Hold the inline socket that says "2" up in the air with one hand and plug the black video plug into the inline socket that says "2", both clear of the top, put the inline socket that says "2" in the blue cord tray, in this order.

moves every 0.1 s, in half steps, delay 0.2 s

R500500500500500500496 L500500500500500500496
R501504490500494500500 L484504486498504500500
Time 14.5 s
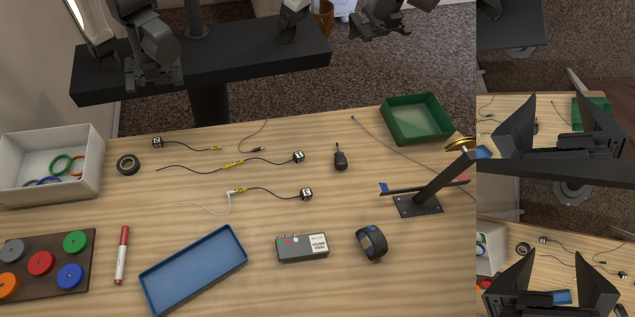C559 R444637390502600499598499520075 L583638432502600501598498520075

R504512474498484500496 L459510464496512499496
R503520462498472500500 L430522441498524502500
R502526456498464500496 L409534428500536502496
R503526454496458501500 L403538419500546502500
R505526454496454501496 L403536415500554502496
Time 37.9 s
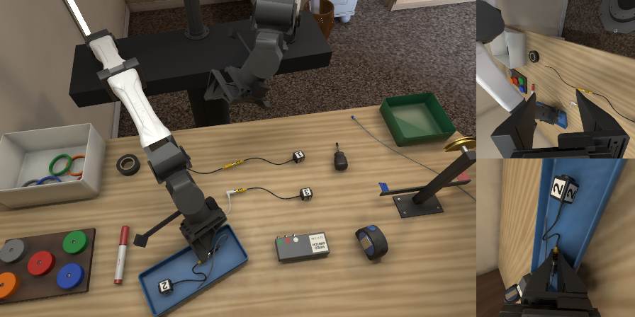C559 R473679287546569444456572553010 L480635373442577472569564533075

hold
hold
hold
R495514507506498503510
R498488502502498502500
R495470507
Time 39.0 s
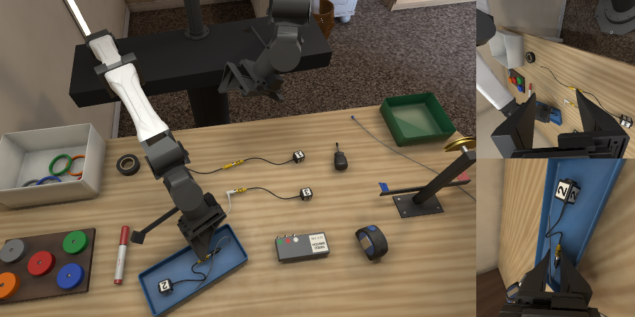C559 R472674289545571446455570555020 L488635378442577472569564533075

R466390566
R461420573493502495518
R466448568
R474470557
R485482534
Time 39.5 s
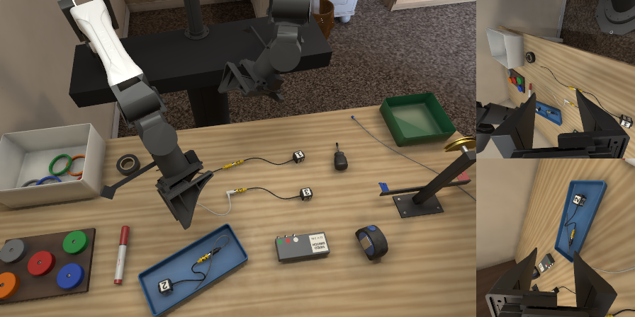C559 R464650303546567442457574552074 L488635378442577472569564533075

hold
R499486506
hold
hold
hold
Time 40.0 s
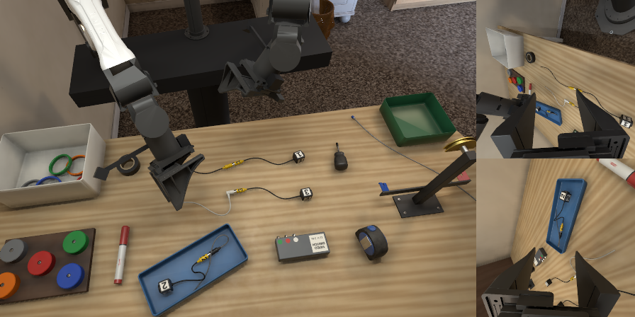C559 R460648310546568443456573553074 L488635378442577472569564533075

hold
hold
hold
hold
hold
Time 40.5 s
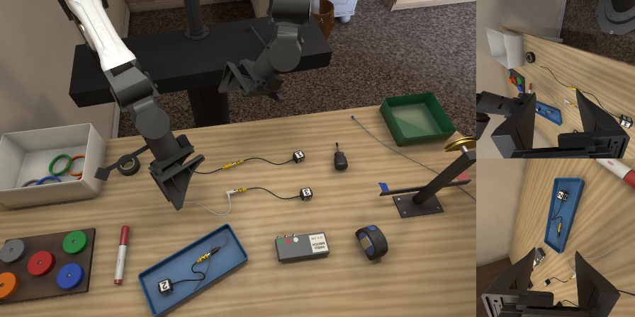C559 R460648310546569443456573553074 L488635378442577472569564533075

hold
hold
hold
hold
hold
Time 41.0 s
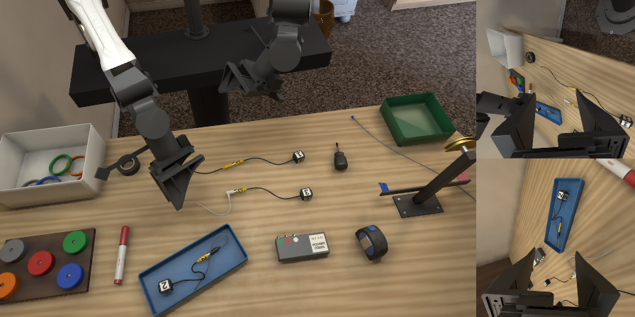C559 R460648310546569443456573553074 L488635378442577472569564533075

hold
hold
hold
hold
hold
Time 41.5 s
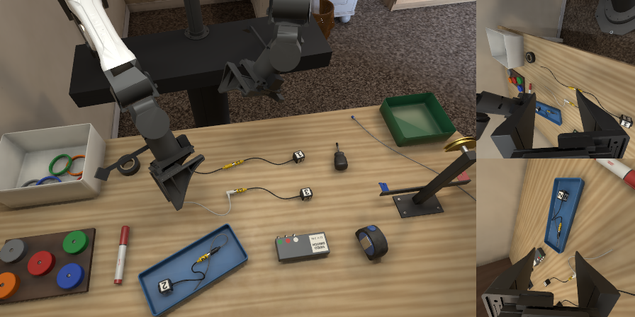C559 R460648310546569443456573553074 L488635378442577472569564533075

hold
hold
hold
hold
hold
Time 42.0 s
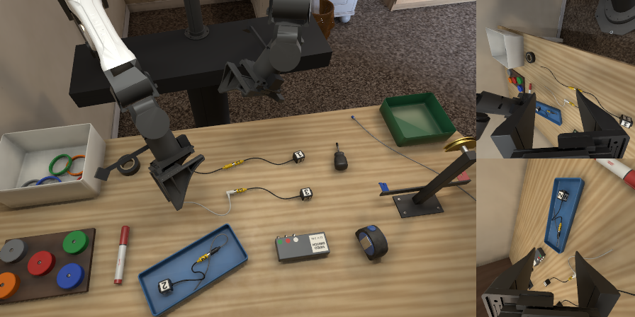C559 R460648310546569443456573553074 L488635378442577472569564533075

done
